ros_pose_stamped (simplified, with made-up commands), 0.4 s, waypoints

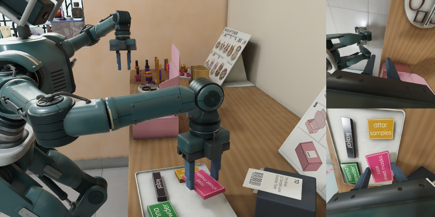R 523 -454 859, -1 -1 -100, 93 38 -1, 57. L 333 257 969, -2 -17 -98, 100 -9 0, 30. Base. Camera 386 -1012 1259, 8 93 -36, 99 -10 -3
right_pose: {position: {x: 0.5234, y: -0.4538, z: 0.8587}, orientation: {x: -0.558, y: -0.830, z: 0.004, w: 0.001}}
right_gripper: {position: 0.0573}
left_pose: {position: {x: 0.3331, y: 0.2572, z: 0.9690}, orientation: {x: 0.736, y: 0.671, z: -0.065, w: 0.058}}
left_gripper: {position: 0.0302}
base: {forward: 0.0000, left: 0.0000, turn_left: 0.000}

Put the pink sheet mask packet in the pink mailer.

right_pose: {position: {x: 0.5235, y: -0.4528, z: 0.8917}, orientation: {x: -0.558, y: -0.830, z: 0.004, w: 0.001}}
right_gripper: {position: 0.0527}
left_pose: {position: {x: 0.3331, y: 0.2572, z: 0.9689}, orientation: {x: 0.736, y: 0.671, z: -0.065, w: 0.058}}
base: {forward: -0.0002, left: 0.0000, turn_left: 0.000}
